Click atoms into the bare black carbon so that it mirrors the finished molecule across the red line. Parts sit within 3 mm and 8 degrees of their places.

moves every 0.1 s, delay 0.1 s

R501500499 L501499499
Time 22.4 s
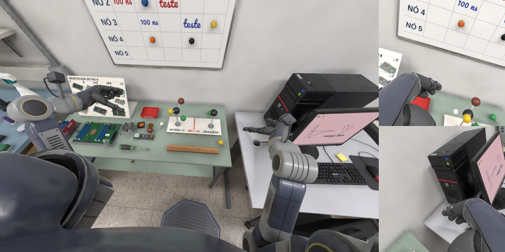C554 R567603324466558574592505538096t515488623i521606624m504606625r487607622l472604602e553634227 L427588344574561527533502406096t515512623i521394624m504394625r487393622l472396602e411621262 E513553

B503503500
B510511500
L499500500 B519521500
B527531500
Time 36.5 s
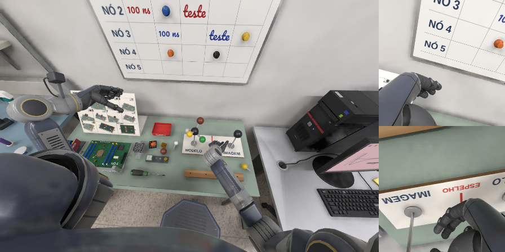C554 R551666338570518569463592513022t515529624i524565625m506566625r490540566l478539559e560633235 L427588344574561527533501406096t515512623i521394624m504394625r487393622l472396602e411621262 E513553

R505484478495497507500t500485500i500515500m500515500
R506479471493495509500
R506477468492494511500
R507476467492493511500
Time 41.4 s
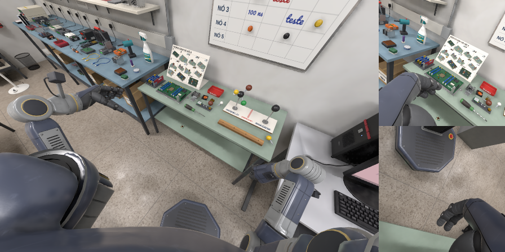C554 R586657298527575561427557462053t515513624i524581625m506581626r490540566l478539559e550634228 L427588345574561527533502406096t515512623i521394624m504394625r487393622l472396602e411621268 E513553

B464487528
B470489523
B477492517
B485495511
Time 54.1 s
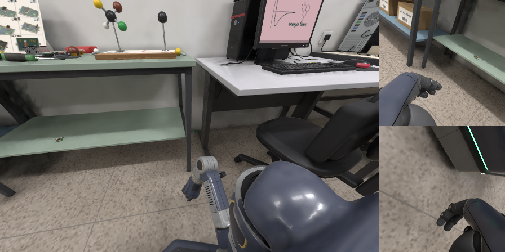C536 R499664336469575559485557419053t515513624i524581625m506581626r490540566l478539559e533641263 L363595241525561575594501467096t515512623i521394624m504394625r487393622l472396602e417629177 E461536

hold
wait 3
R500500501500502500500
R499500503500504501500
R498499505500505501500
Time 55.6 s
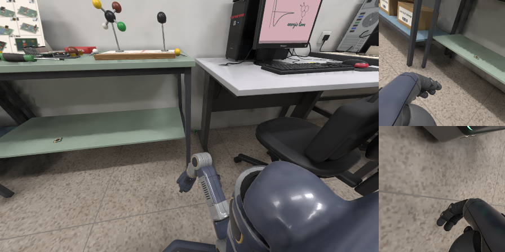C536 R495663346491576564450552430053t515513624i524581625m506581626r490540566l478539559e534641270 L363595241525561575594501467096t515512623i521394624m504394625r487393622l472396602e417629177 E461535

R493499514496523505500e504499513
R494499515496524505500e505498513
R494499514496525506500e507498513
R495500514495526507500e509498513
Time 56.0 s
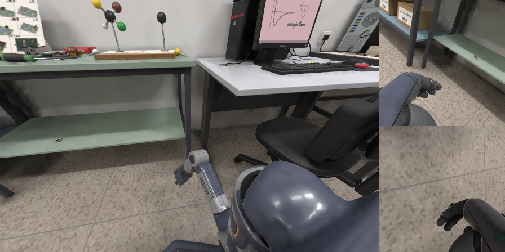C536 R493663351505580560428545447053t515513624i524581625m506581626r490540566l478539559e536641276 L363595241525561575594501467096t515512623i521394624m504394625r487393622l472396602e417629177 E461535

R496501514495527507500e510497513
R496502513495527507500e511497513
R497503512494528508500e512496512
R498505512493529509500e513496512
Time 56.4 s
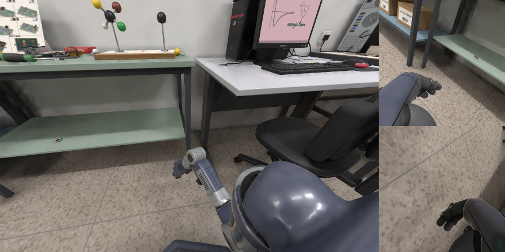C536 R491664358521586546407532483053t515513624i524581625m506581626r490540566l478539559e540639282 L363595241525561575594501467096t515512623i521394624m504394625r487393622l472396602e417628177 E461535

R499506512493529509500e514495511
R501507511494528509500e515495510
R502509510494528509500e516494509
R504510509493528509500e516494508
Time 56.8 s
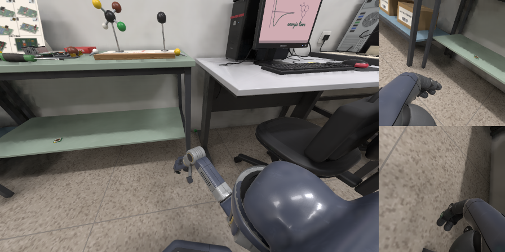C536 R491668362525593526405520523053t515513624i524581625m506581626r490540566l478539559e547637287 L363595241525561575594501467096t515512623i521394624m504394625r487393622l472396602e417628177 E461535

R506511508493528509500e517493507
R507513508493528510500e518493506
R509513508493527510500e517492505
R511513506493526509500e517492504
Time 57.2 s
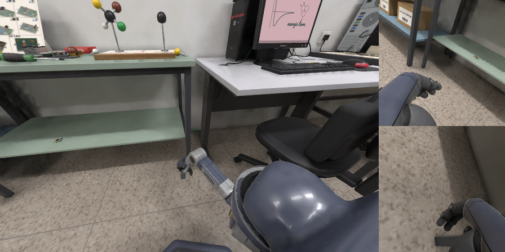C536 R493673365520598508418513556053t515513624i524581625m506581626r490540566l478539559e554634291 L363595241525561575594501467096t515512623i521394624m504394625r487393622l472396602e417629177 E461535

R512514505494525508500e517492503
R514515505494524508500e516492502
R515514505494523508500e516492501
R515513503495522507500e515493501
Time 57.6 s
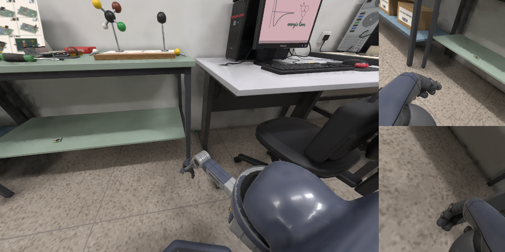C536 R499680367505599490447511584053t515513624i524581625m506581626r490540566l478539559e562630292 L363595241525561575594501467096t515512623i521394624m504394625r487393622l472396602e417629177 E461535

R515513502495521506500e514493500
R515512502496519506500e512493499
R515511501497517506500e511493499
R514510501497515505500e510494499
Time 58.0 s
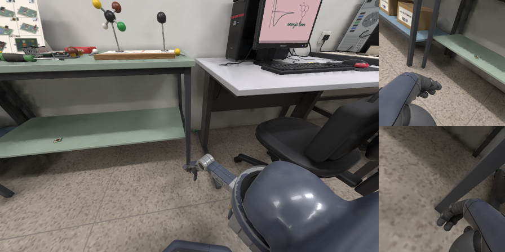C536 R505686368491598484474513596053t515513624i524581625m506581626r490540566l478539559e568627292 L363595241525561575594502467096t515512623i521394624m504394625r487393622l472396602e417629177 E461535

R512509501497513504500e508495500
R511507500498510503500e507496500
R510505500498508503500e506497499
R507504500498507502500e504498499
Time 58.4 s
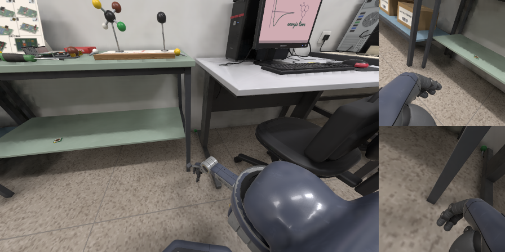C536 R510690368482597483491516598053t515513624i524581625m506581626r490540566l478539559e572625292 L363595241525561575594501467096t515512623i521394624m504394625r487393622l472396602e417628177 E461535

R504503499499504501500e502498500
R502501499e502499500
R501500500500501500500e501499500
hold
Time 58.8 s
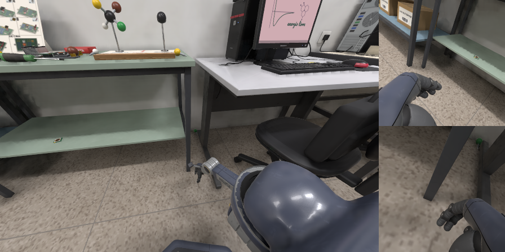C536 R511691368480596482496517598053t515513624i524581625m506581626r490540566l478539559e573624291 L363595241525561575594502467096t515512623i521394624m504394625r487393622l472396602e417628177 E461535

hold
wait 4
R499499501
hold
R500500500
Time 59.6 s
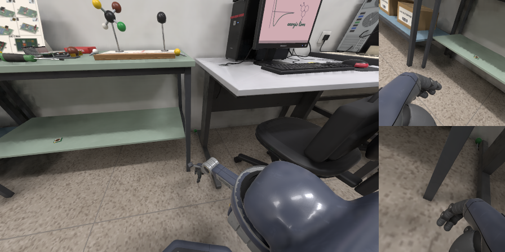C536 R511691368480596482496517598053t515513624i524581625m506581626r490540566l478539559e573624292 L363595241525561575594501467096t515512623i521394624m504394625r487393622l472396602e417629177 E461535

hold
R501500500
R503501503500505503500
R505503507500512506500
R506504508500516507500
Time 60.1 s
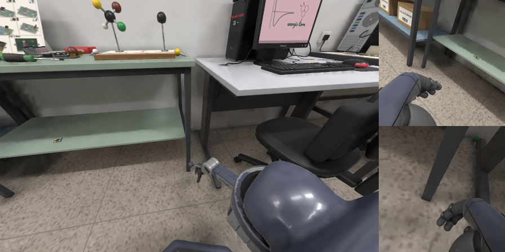C536 R512692369476596483502518598053t515513624i524581625m506581626r490540566l478539559e572624291 L363595241525561575594501467096t515512623i521394624m504394625r487393622l472396602e417629177 E461535

R506505508499517507500
R506505509499517507500
R505504510499516507500
R505504510500516507500
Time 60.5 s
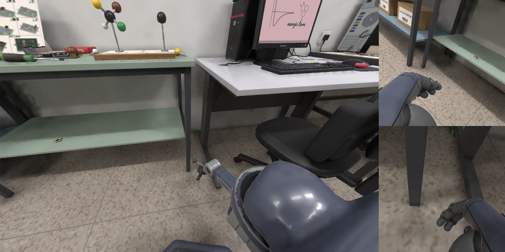C536 R514694374462592490525520595053t515513624i524581625m506581626r490540566l478539559e568629287 L363595241525561575594501467096t515512623i521394624m504394625r487393622l472396602e417629177 E461535

R504504509500517508500e491506496
R504504510499517508500
R504504510499517507500
R503504510500517507500
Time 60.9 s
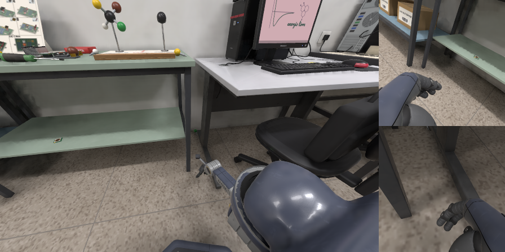C536 R515696378450587500545526585053t515513624i524581625m506581626r490540566l478539559e564631286 L363595241525561575594501467096t515512623i521394624m504394625r487393622l472396602e417629177 E461535

R502504510500517507500
R502504510499517507500
R501504510499516507500
R501503511500516507500
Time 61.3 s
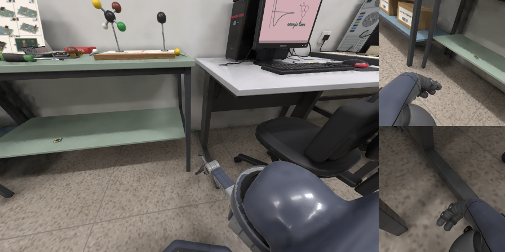C536 R516697383443581513563533571053t515513624i524581625m506581626r490540566l478539559e558634286 L363595241525561575594501467096t515512623i521394624m504394625r487393622l472396602e417629177 E461535

R501503511500517508500
R500504510499517508500e494500508
R499503510499516507500e495499510
R499502510500514506500e495499508
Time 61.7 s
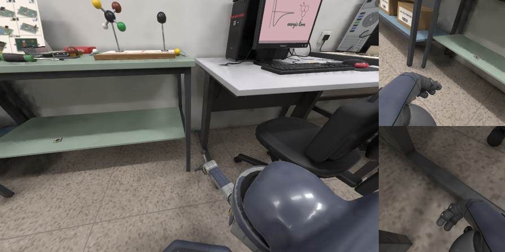C536 R516699389439574527574542552053t515513624i524581625m506581626r490540566l478539559e555634288 L363595241525561575594501467096t515512623i521394624m504394625r487393622l472396602e417629177 E461535

R499502507500511504500
R500500504500506502500
hold
hold
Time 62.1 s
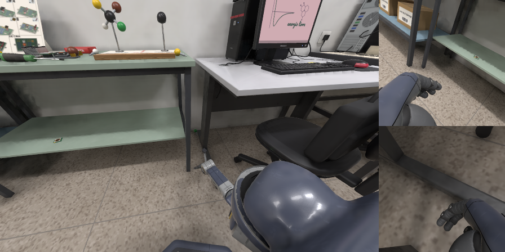C536 R515700392439571535578546542053t515513624i524581625m506581626r490540566l478539559e553634291 L363595241525561575594502467096t515512623i521394624m504394625r487393622l472396602e417629177 E461535

hold
B505497500
B516491500
B527485500
B537479500
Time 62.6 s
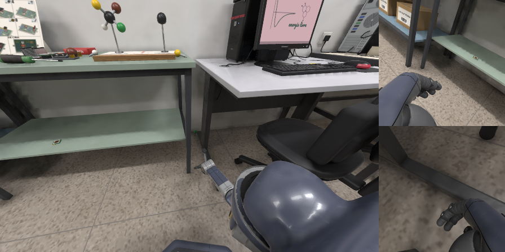C536 R515699392439571536578546542053t515513624i524581625m506581626r490540566l478539559e553634289 L363595241525561575595502467096t515512623i521394624m504394625r487393622l472396602e417629176 E461535

B545475500
B550472500
B553471500
B553471500
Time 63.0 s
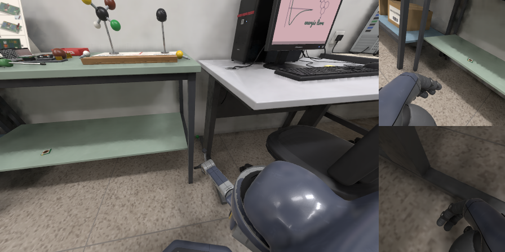C536 R515700392439571535578546542053t515513624i524581625m506581626r490540566l478539559e554634287 L363595241525561575594501467096t515512623i521394624m504394625r487393622l472396602e417629174 E461535

B550472500
B544475500
B536480500
B526486500
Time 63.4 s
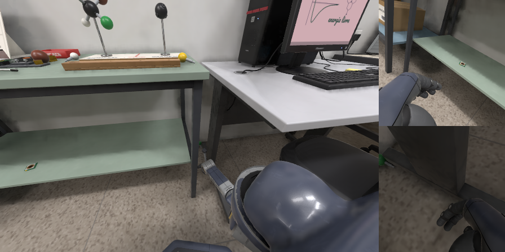C536 R515700391439571535578546542053t515513624i524581625m506581626r490540566l478539559e553634288 L363595241525561575594501467096t515512623i521394624m504394625r487393622l472396602e417628174 E461535

B515492500
hold
B500499500
B500499500
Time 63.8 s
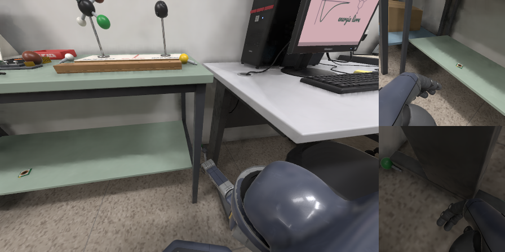C536 R515700392439571535578546542053t515513624i524581625m506581626r490540566l478539559e553634291 L363595241525561575594502467096t515512623i521394624m504394625r487393622l472396602e417629177 E461535

B502499500
B504499500
B504498500
B505497500
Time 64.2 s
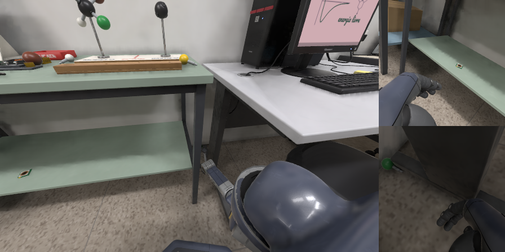C536 R515700392439571535578546542053t515513624i524581625m506581626r490540566l478539559e553634291 L363595241525561575594502467096t515512623i521394624m504394625r487393622l472396602e417629177 E461535

B505497500
B506497500
B506496500
B507496500
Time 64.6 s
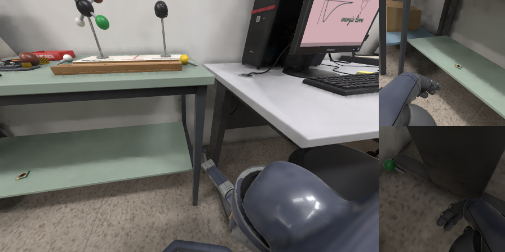C536 R515700392439571535578546542053t515513624i524581625m506581626r490540566l478539559e553634290 L363595241525561575594501467096t515512623i521394624m504394625r487393622l472396602e417629177 E461535

B508496500
B508496500
B508495500
B508495500
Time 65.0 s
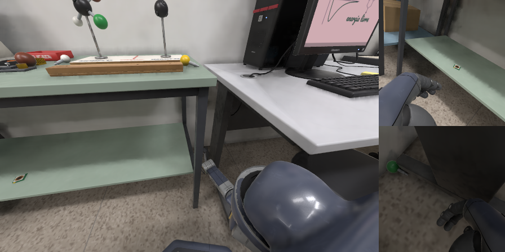C536 R515700392439571535578546542053t515513624i524581625m506581626r490540566l478539559e553634290 L363595241525561575594501467096t515512623i521394624m504394625r487393622l472396602e417629177 E461535

B509495500
B509495500
B509495500
B509495500
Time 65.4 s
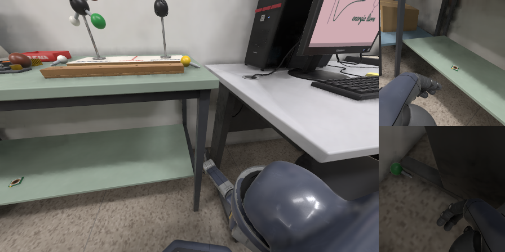C536 R515700392439571535578546542053t515513624i524581625m506581626r490540566l478539559e553634290 L363595241525561575594501467096t515512623i521394624m504394625r487393622l472396602e417629177 E461535

B509495500
B509495500
B509495500
B509495500
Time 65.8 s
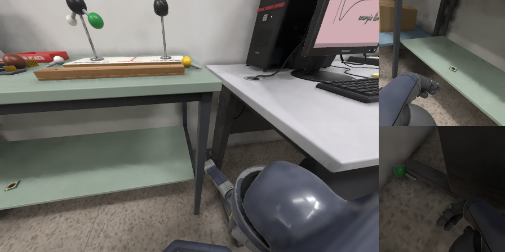C536 R515700392439571535578546542053t515513624i524581625m506581626r490540566l478539559e553634290 L363595241525561575594501467096t515512623i521394624m504394625r487393622l472396602e417629177 E461535

B509495500
B508495500
B507496500
B507496500
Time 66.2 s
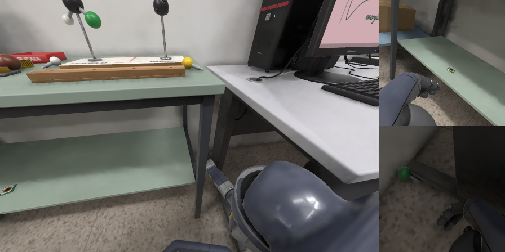C536 R515700392439571535578546542053t515513624i524581625m506581626r490540566l478539559e553634290 L363595241525561575594501467096t515512623i521394624m504394625r487393622l472396602e417629177 E461535

B507497500
B506497500
B505497500
B504497500
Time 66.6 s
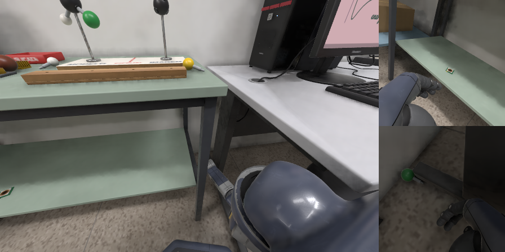C536 R515700392439571535578546542053t515513624i524581625m506581626r490540566l478539559e553634290 L363595241525561575594501467096t515512623i521394624m504394625r487393622l472396602e417629177 E461535

B504498500
B503498500
B502499500
B502499500
